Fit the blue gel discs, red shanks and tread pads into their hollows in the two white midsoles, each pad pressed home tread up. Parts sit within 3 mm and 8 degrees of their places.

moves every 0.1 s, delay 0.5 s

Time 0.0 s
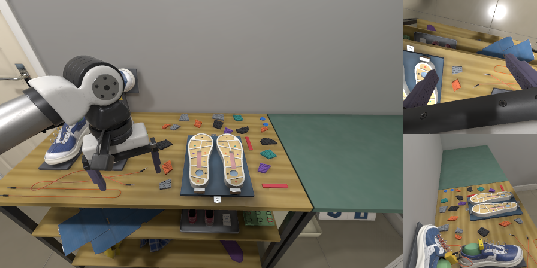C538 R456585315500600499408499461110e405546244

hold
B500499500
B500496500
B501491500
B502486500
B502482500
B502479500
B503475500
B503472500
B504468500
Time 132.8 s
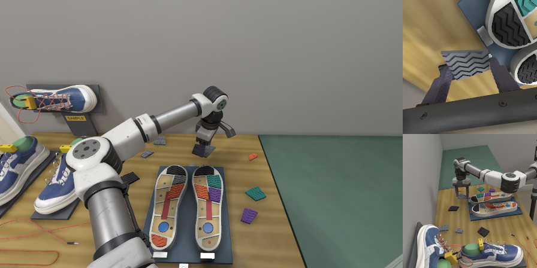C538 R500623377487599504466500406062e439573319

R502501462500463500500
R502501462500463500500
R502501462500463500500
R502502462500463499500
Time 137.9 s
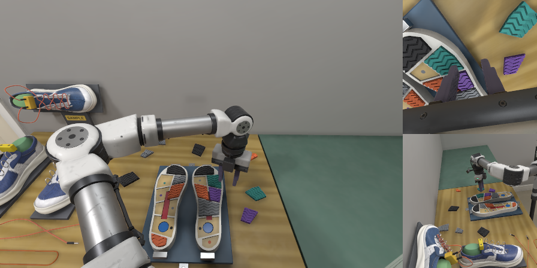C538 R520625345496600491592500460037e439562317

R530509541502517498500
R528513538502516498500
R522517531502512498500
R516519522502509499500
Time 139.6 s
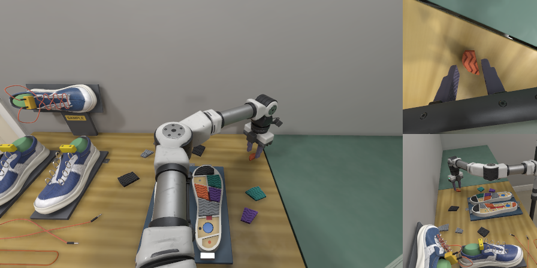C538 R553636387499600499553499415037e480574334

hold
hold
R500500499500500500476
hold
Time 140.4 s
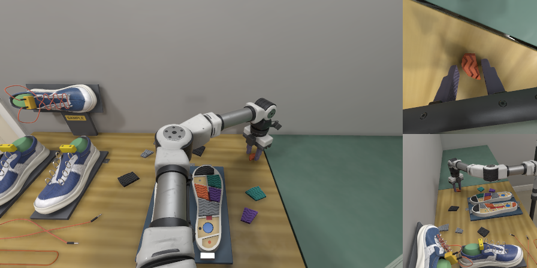C538 R553640387499600499553499415037e480575334

hold
hold
hold
hold
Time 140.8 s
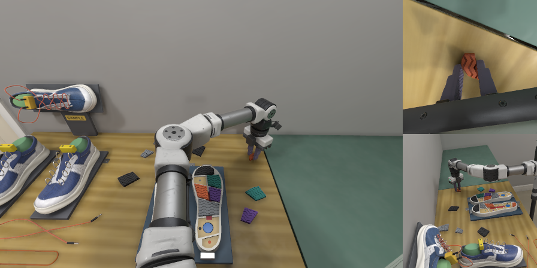C538 R553640386499600499553499415023e480575334

R500496500
R500489500
R500479500
R500472500
R500471500
R500474500
R500481500
R500488500
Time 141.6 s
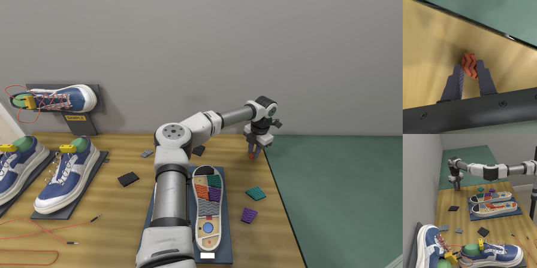C538 R553637386499600499553499415023e480574334

hold
hold
R500500500
hold
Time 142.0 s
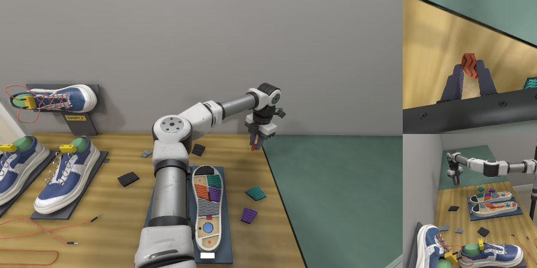C538 R552625387499600499553500415023e480568334

hold
B501504500
B504509500
B507515500
B510521500
B513527500
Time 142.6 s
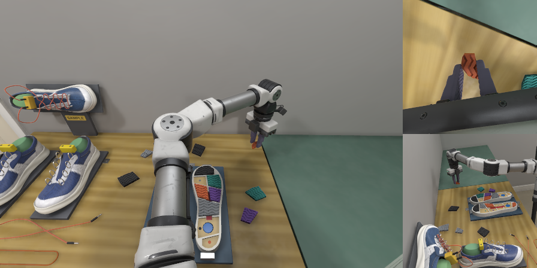C538 R553623387499600499553499415023e480567333

B515532501
B516535501
B518538500
B519540500
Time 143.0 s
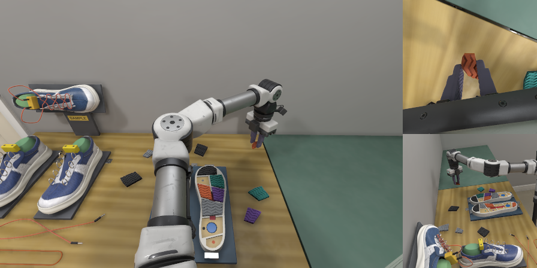C538 R552623387499600499553500415023e480567333

B519541501
B519540501
B518539500
B518538500
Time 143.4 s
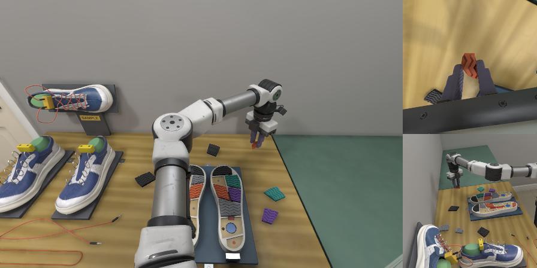C538 R552623387499600499553499415023e480567333

B516535501
B515531501
B512526500
B510521500
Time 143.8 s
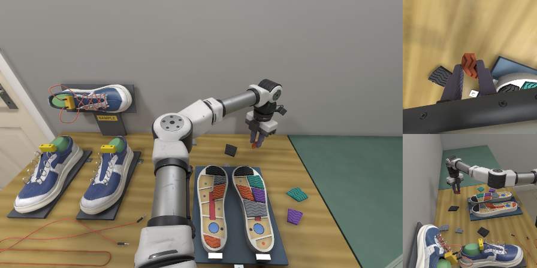C538 R553623387499600499553499415023e480567333

B507516500
B505510500
hold
hold
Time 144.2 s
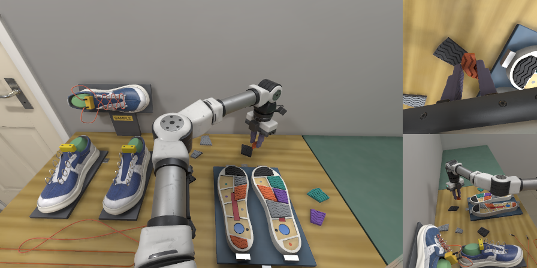C538 R553623387500600499553499415023e480567333

hold
hold
hold
R501500497500504500500
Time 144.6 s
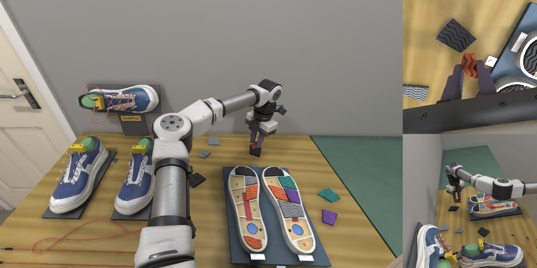C538 R553623387500600499553499415023e481567333

R502500492500509500500
R502500484500517500500
R503500478500525500500
R504500472500531500500
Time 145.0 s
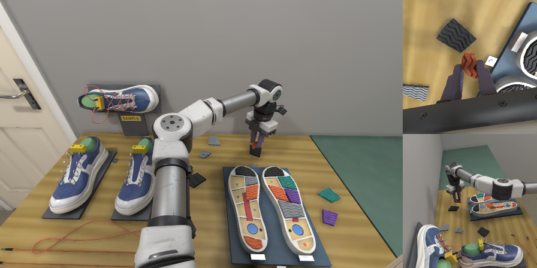C538 R553623387499600499553499415023e480567333

R505500469499534500500
R505500468499535500500
R506500468499535500500
R505500468500535500500
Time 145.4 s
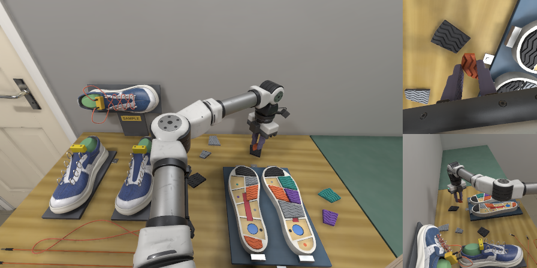C538 R553623383499600499540500408023e478567333

R505501468500536500500
R505500468499536500500
R505500468499536501500
R505500468500535500500
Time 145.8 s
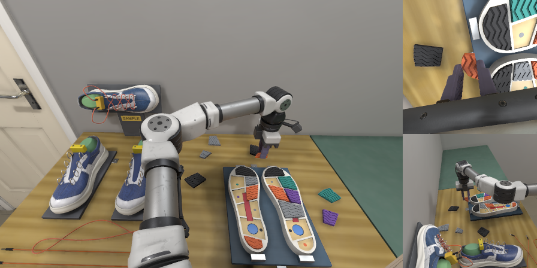C538 R555622370499600499491499400023e473567332

R505500468500535500500
R505500468499536500500
R505500468499536500500
R505500468500536500500
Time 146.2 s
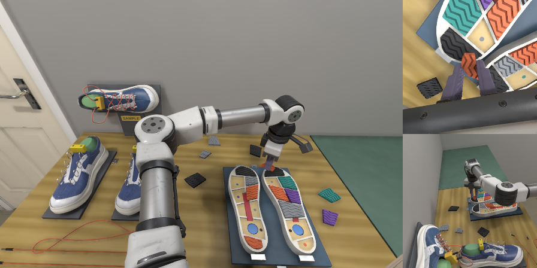C538 R557622356500600499441499420023e471567332

R505501468500536500500
R506501467499535500500
R506501468499535500500e508506502
R505501468500536500500e509506502
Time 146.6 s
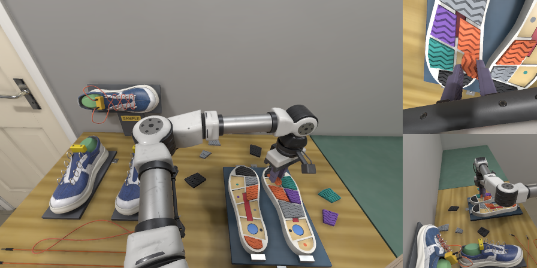C538 R559622342499600500407499462023e470568332

R505501468500536500500e509507503
R505501468500535500500
R505503468500535500500
R505504468500535500500
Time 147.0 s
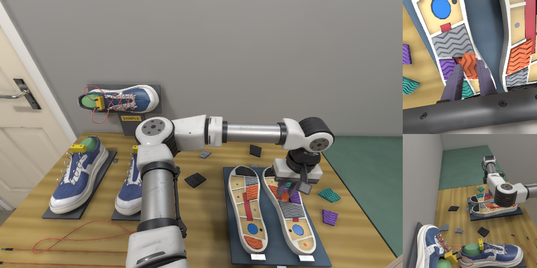C538 R561623328499600499401499515023e472569332

R505504469499534500500
R504506474499529501500
R503507479500523500500
R502507486500516500500
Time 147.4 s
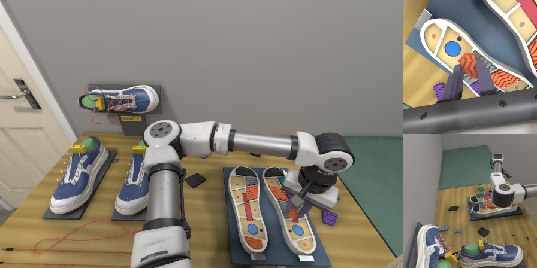C538 R563623314499600500423500564023e476572333

R501506492500509500500
R500504497
R500502499500501500500
hold
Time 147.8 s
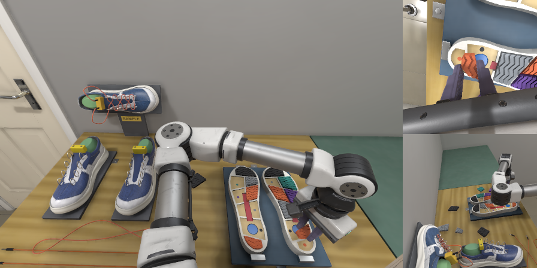C538 R565625301499600500464500593023e482574334

hold
R501502501
R501504502
R501504501
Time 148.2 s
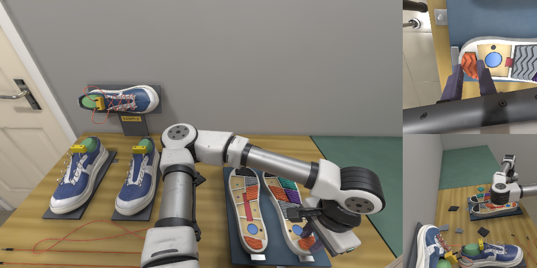C538 R566628297499600500479500598024e485575335

R500503500
R500503500
R500504500
R500505500
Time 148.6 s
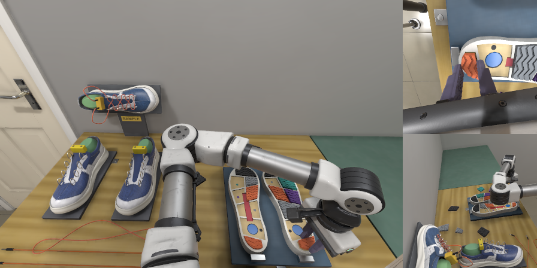C538 R566628297499600500480500598024e485575335

R500506500
R500509500
R500512500
R500515500
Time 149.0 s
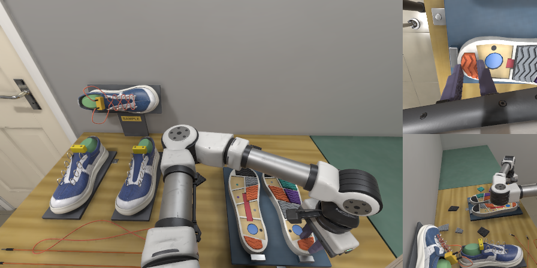C538 R566630297499600500480500598024e485576335

R499517501
hold
hold
R499510500
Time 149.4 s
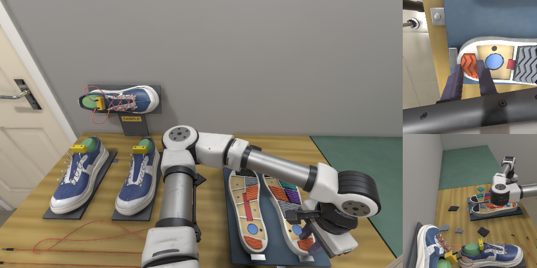C538 R566631297499600500480500598024e485577335

R500503500500500500510
R500501500500500500506
R500500500
hold
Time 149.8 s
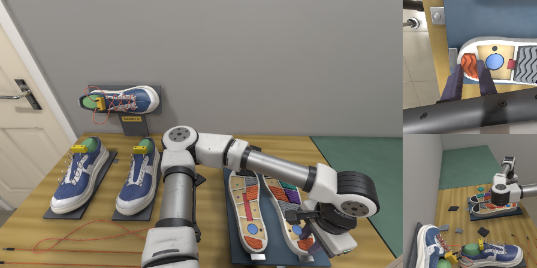C538 R567631298499600500479500598024e485577335

hold
hold
hold
hold
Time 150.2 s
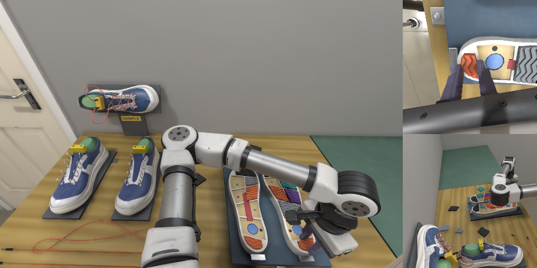C538 R566631297500600500479500598024e485576335

R500495501500498500500
R502490502500495500500
R506490504500487500500
R510493507500477500530
R513495509500470500500e510498500
R514497510500467500500
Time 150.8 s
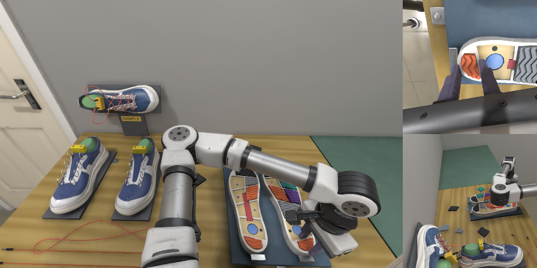C538 R566631297499600500479500598030e485576335

R515498511500465500500
R515499511500465500500
R515499510500465500500
R515499510500465500500
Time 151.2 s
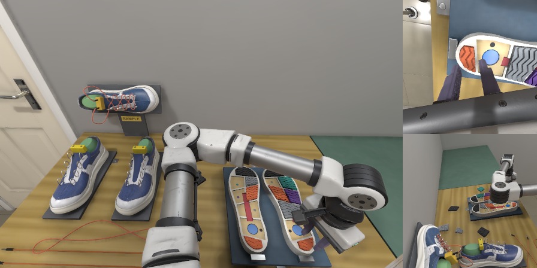C538 R569627299499600500460500592030e486574335

R515500511500465500500
R515500511500465500500
R515500510501465499500
R515501510501465499500
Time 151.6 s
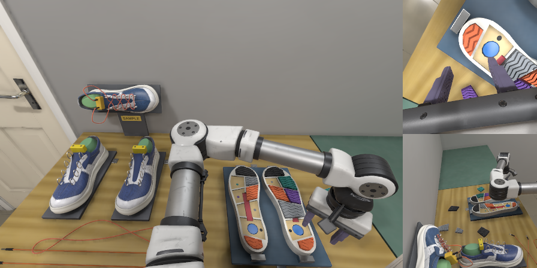C538 R575626303499600500420499560060e491572334

R515502511500465500500
R515502511500465500500
R515503511500465500500
R515505510500465499500
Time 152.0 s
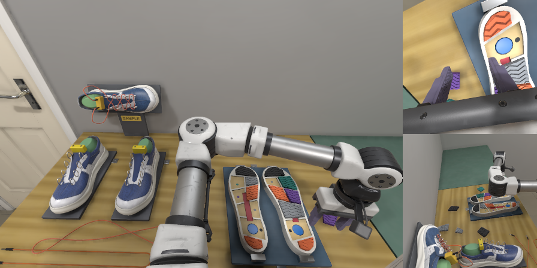C538 R582625308499600499401499511060e496570334

R514507510500466499500e510504499
R514509510500467500500e511507499
R512513509500472500500e510507499
R509516507500478500500
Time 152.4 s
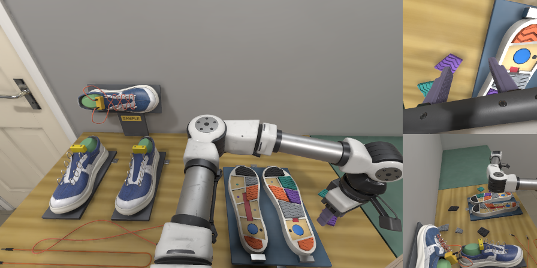C538 R588626312499600500409499459060e501568333

R505515504500487500500
R503511502501494500500
R501506500
R500502500500500499500
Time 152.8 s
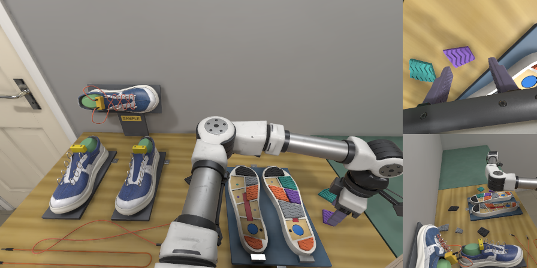C538 R595629317499600499441499419060e506569332

hold
hold
R500504500
R500507500
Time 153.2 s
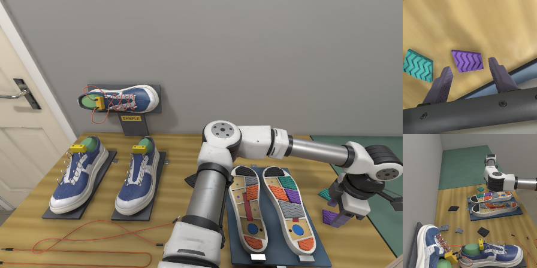C538 R597635319499600500461499408060e509572332

R500508500500500501500
R500507500
R500505500
R500503501
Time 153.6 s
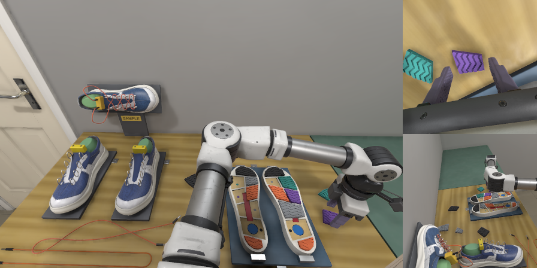C538 R598636319500600500461500408060e508572332

R500502501
hold
R500500500500500500476
hold
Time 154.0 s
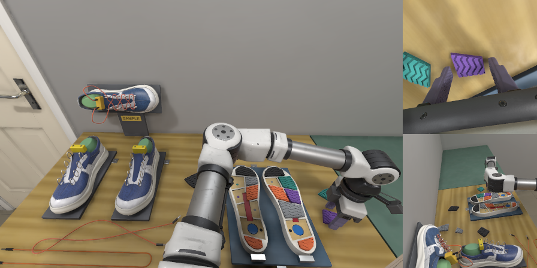C538 R597639319499600500461499408060e509573332

hold
hold
hold
hold
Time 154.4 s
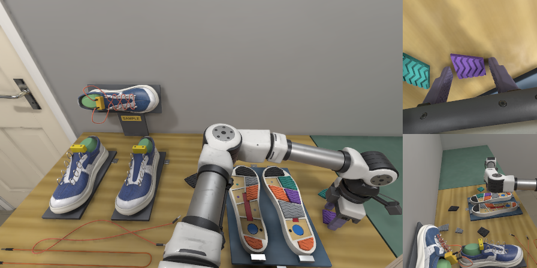C538 R598640319499600500461499408060e509574332

hold
hold
hold
hold
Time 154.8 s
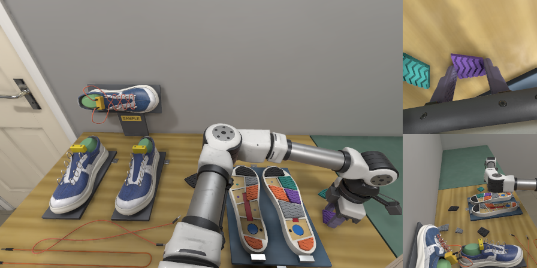C538 R598640319499600500461499408045e509574332

R499494500
R497487500
R490477502500497500500
R480471504500495500500
R467472507500492500500
R456477508500489500500
R450485510500487500500
R448491511499487500500
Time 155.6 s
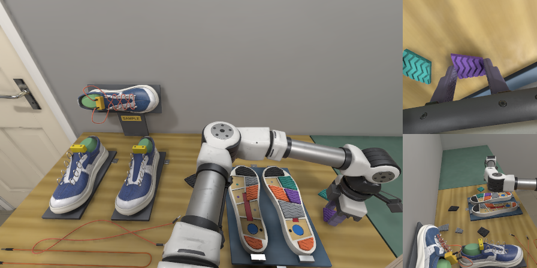C538 R596636319499600500461499408045e508572332

R447495511499487501500
R447498511500487501500
R447500511500487501500
R447501511500487500500
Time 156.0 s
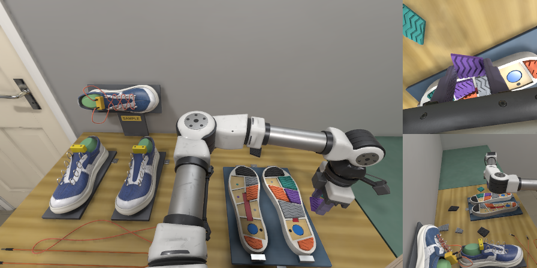C538 R581624322500600501475500403045e494566333

R448503511500487500500e450505482
R451504511500488500500
R458506509499489501500
R467508506499491501500
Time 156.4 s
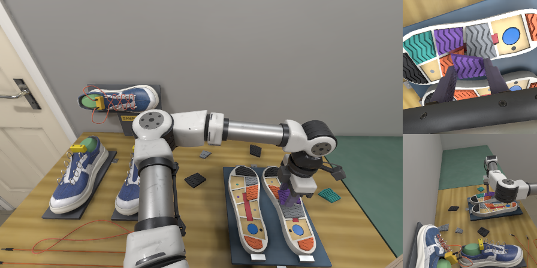C538 R558623327499600500494500400045e471563331

R479509504500495500500
R489508503500498500500
hold
R499501500
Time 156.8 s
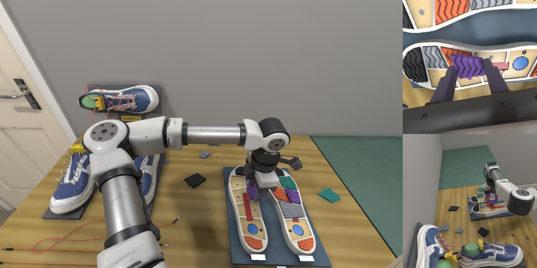C538 R536624332500600500513500401045e448565323

hold
R500500500
hold
hold
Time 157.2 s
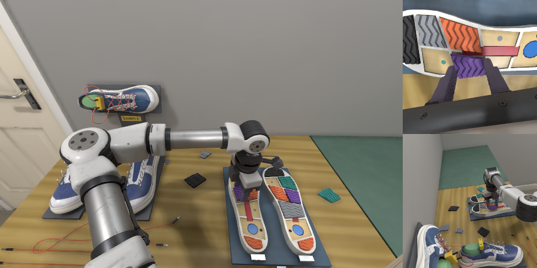C538 R528628334500600499520499402045e439567318

hold
R501500500
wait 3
R499502500
R499505500501500500500
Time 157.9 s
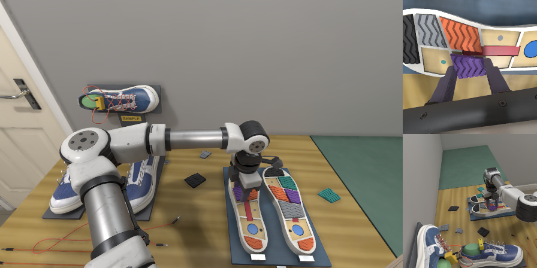C538 R528628334499600499520500402046e439567318

R500505500
R500503500
R500503500
R500504500
R500505500
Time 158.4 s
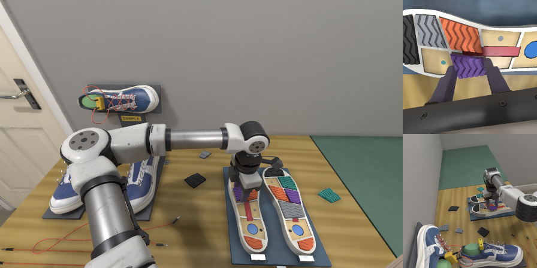C538 R528628334499600500520500402046e439567319

R500506500
R500509500
R500512500
R500515500
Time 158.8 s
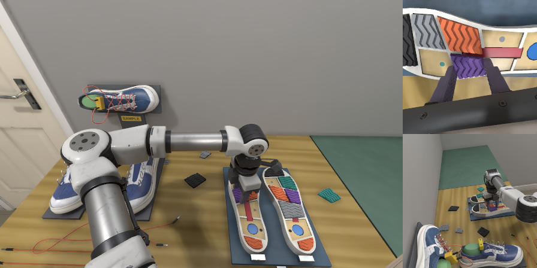C538 R528630334499600500520500402046e439567319

R500518500
hold
R500517501
hold
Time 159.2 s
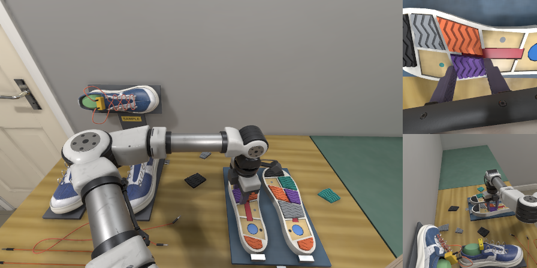C538 R528631334499600501520501402046e439568319

hold
R500509501
R500503501499500500510
R500501500500500500506
R500500501
hold
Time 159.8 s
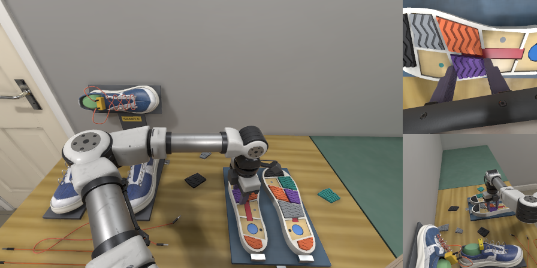C538 R528631334499600501520501402046e439568319

hold
hold
hold
hold
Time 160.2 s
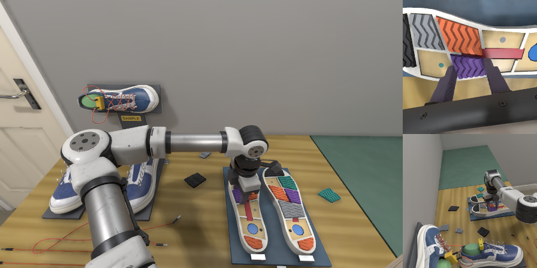C538 R528631334499600501520501402046e439568319

R500494501
R498489504500501500500
R492488517500505500500
R485490531499510500504
R480494541499513500500
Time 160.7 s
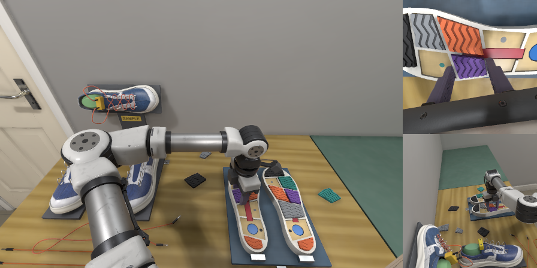C538 R528631334499600501520501402052e439568319

R477497547500514500500
R476498549501515500500
R476499549501515500500
R477502548500515500500
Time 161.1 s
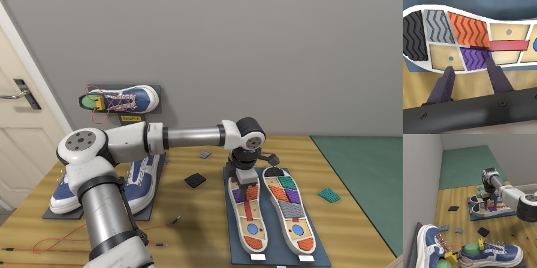C538 R525627339499600500515500401052e438566318

R477504548500515500500
R477507548501515500500
R479511545501514501500
R483517536501511501500
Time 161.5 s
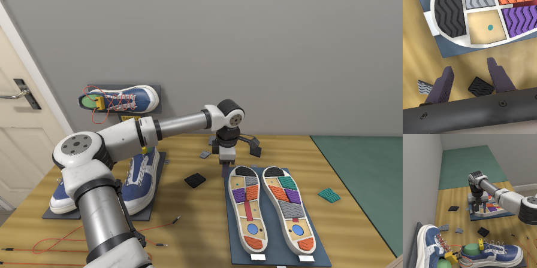C538 R516625359500600499493499400056e436568317

R488520525501508500500
R494517514
R498512506500502500500
R500507501
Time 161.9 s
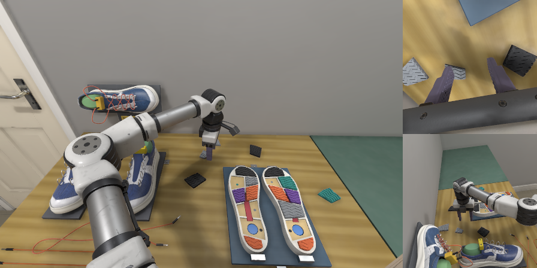C538 R506627380500600499471499404056e439570319

hold
hold
hold
R500503500
